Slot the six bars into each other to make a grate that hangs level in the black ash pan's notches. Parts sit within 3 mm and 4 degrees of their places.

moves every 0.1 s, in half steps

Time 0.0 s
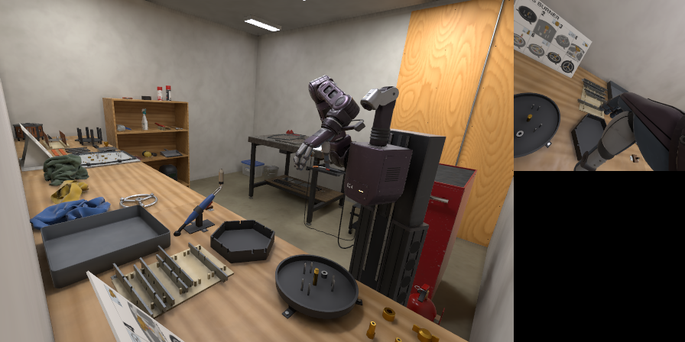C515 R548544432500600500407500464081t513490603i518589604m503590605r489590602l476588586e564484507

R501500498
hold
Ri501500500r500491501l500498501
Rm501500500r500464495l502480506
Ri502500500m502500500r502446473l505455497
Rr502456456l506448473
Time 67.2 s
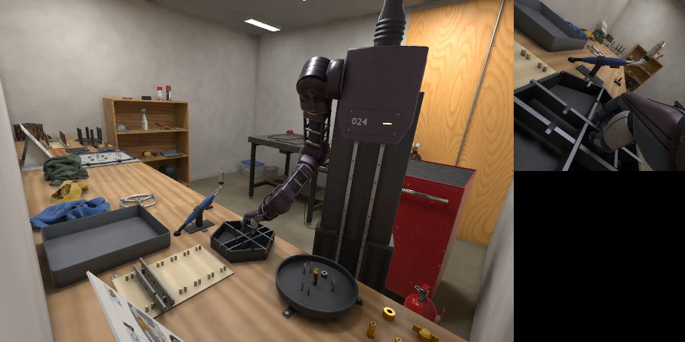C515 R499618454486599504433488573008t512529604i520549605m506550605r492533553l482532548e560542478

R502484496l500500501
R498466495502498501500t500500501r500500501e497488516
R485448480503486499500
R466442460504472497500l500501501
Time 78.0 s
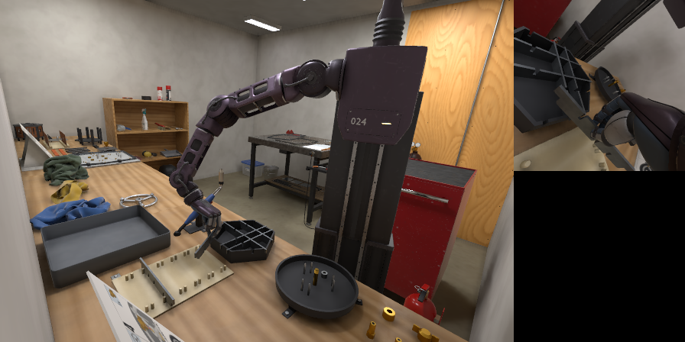C515 R470605429507597478598489483000t512534604i519545605m504546605r491534548l483532545e474509459

R529500538499446502500
R527502537500446500500
R528504535500446500500
R529506536500446500500
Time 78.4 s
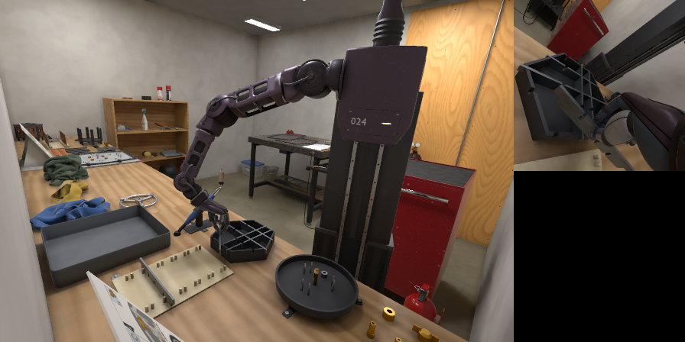C515 R476606437514597481597490520000t512534604i519545605m504546605r491534548l483532545e474509459

R529506536500446500500
R529508536500446500500
R529510533500448500500
R525510532500452500500
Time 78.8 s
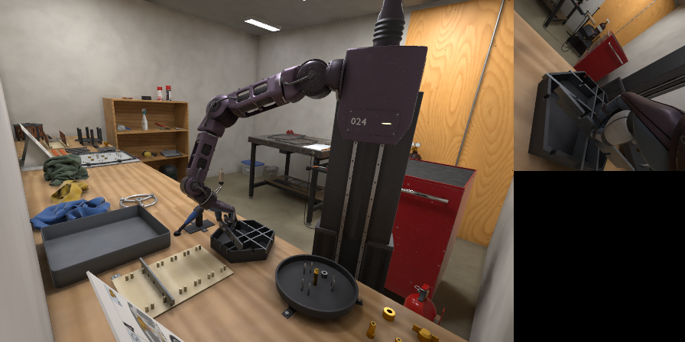C515 R481608444520597487584490553000t512534604i519545605m504546605r491534548l483532545e474509458

R521508525500460500500
R517506519500470500500
R512504512500480500500
hold
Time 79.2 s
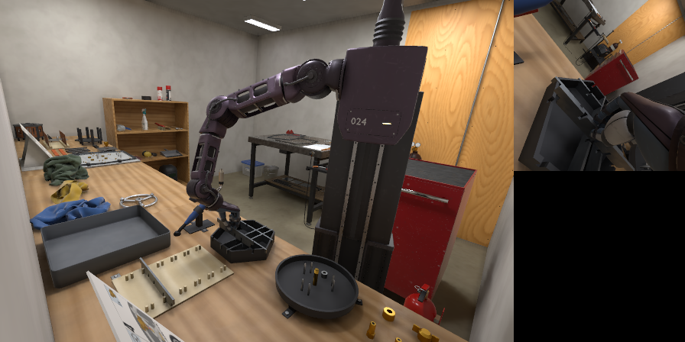C515 R484609448522597491572490568000t512534604i519545605m504546605r491534548l483532545e474509458

hold
R503498499500500500500
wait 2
R503498499
R505500498499500502500
R505502498
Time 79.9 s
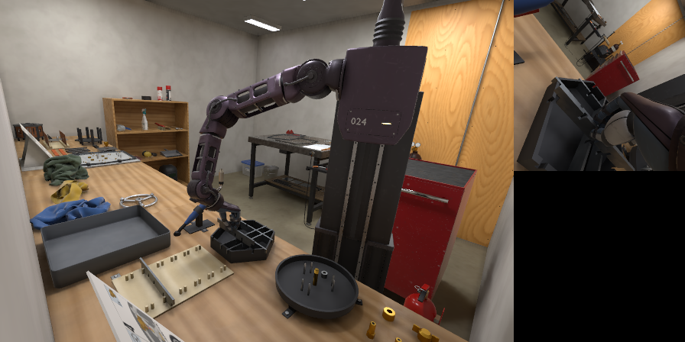C515 R485609448522597491572490569000t512534604i519545605m504546605r491534548l483532545e474509458

R505504498499500502500
R504506500
R504508500
R503510499
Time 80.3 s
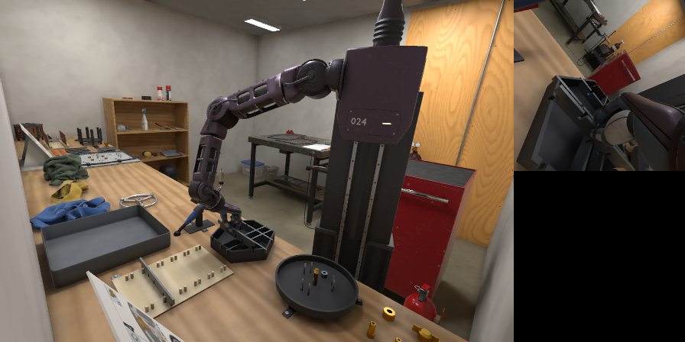C515 R485611448521597491572491569000t512534604i519545605m504546605r491534548l483532545e474510458

R503510499
R501510498
R501510498
R501510498
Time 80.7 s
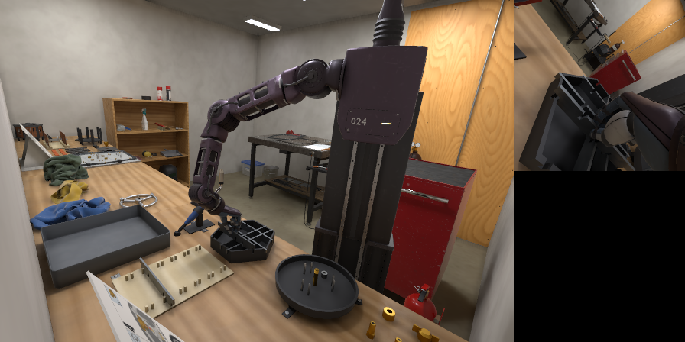C515 R485613448521597491572491569000t512534604i519545605m504546605r491534548l483532545e475513458

R503510499
R503510499
R503510499
R503510499
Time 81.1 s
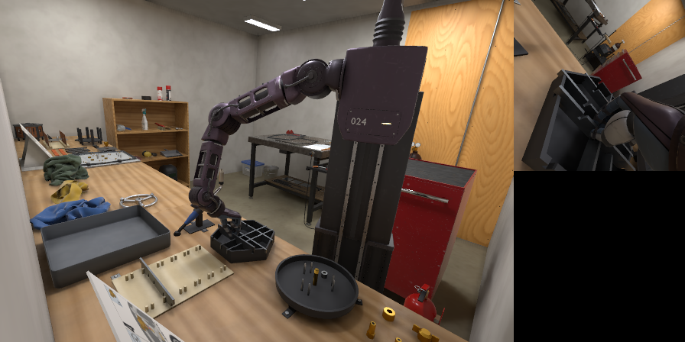C515 R485616448521597491572491569000t512534604i519545605m504546605r491534548l483532545e476515457

R503510499
R503510499
R503506499
hold
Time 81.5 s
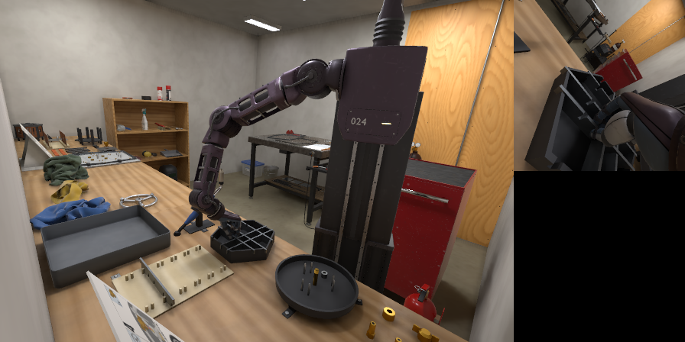C515 R485618448521597491572491569000t512534604i519545605m504546605r491534548l483532545e477517456

hold
R503500499t504529485i497487494m500486492l500500501
Rt501512496i499495498m500495497l500500501
Rt500499500i501501500m500501500l501500500
Rt500497500i502503500m500503500l501500500
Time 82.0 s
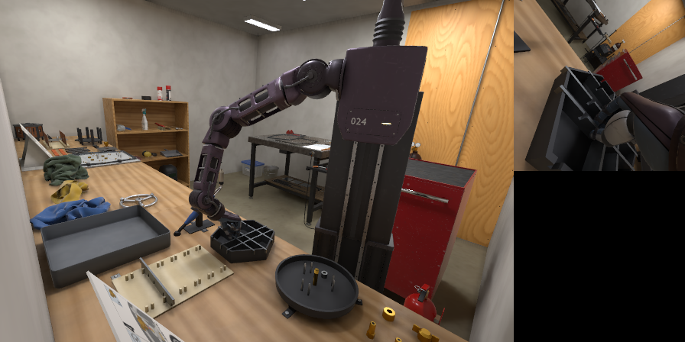C515 R485618448521597491572491569001t511533605i519546605m504547605r491534548l482532546e477517456

Rt500497500i501503500m500503500
hold
Ri500501500m499500500
Rt501498500m500499500r500500501l500500501
Rm501500500r500500503
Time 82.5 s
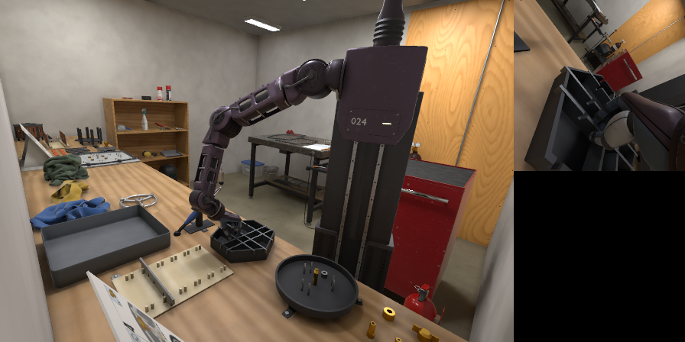C515 R485618448521597491572491569007t512530605i520549605m504549605r491534548l482532546e477517456

Rt501499500r500499503
Rr500500505l500500501
Rr500500504l500500501
Rl500500501
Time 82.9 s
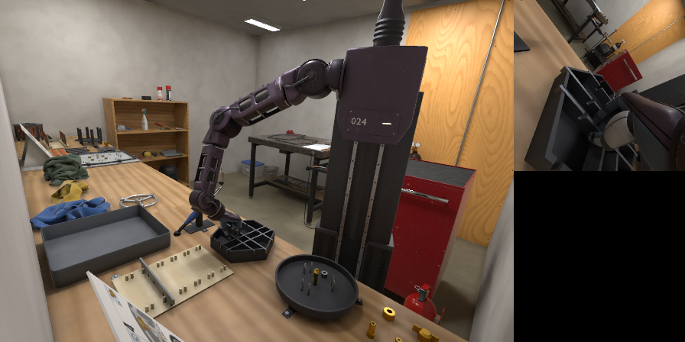C515 R485618448521597491572491569008t512529605i520549605m505549605r492534554l482532547e477517456

Rr500500502l501500501
R501490498l501500501
R501474498
R498458495501506503500r500500501l500500501
R493444488503522504500
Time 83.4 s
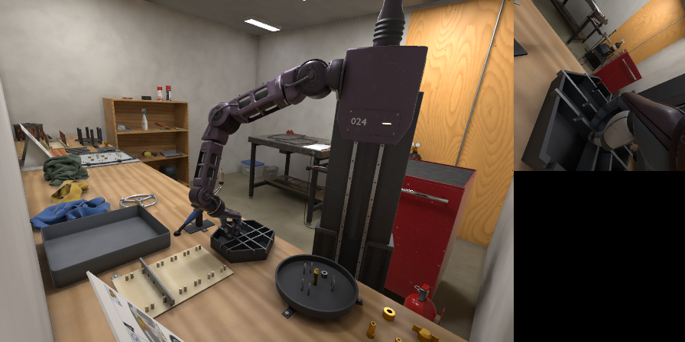C515 R485614448520598491573491568008t512529605i520549605m505549605r492534555l482532549e475513457

R484446477505540503500
R478466467507554503500l500501501
R474488461509564504500
R474498461510568502500
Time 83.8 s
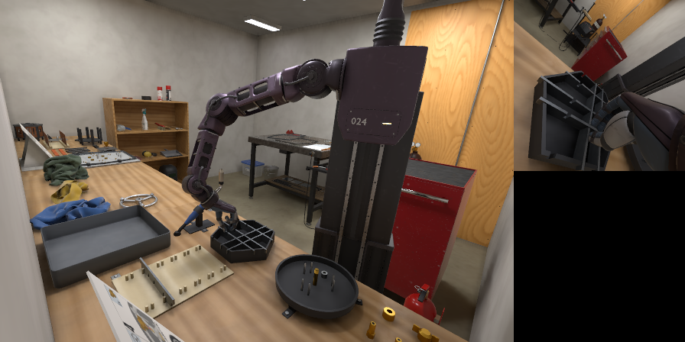C515 R481607443514598490591491540008t512529605i520549605m505549605r492534556l482532550e474508459

R472500460508568502500
R472500460509568500500
R471500458511568501500
R473500459512568499500
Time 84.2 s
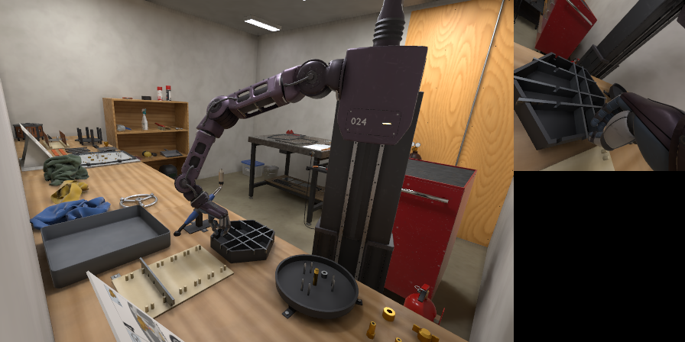C515 R474607435509599491599490494008t512529605i520549605m505549605r492534556l482533550e474510458

R473500459510568498500
R472498460508568497500
R470498460508568497500
R470498460509568495500
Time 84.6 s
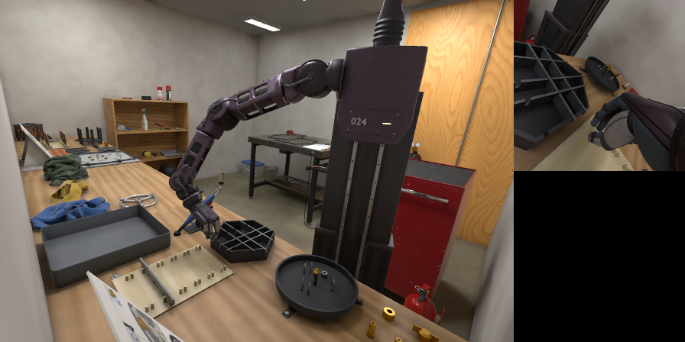C515 R468607427508600494586490449008t512529605i520549605m505549605r492534556l482533550e475511458

R472500460508568493500
R470500460506568492500
R470500460506568492500
R472498460503568493500
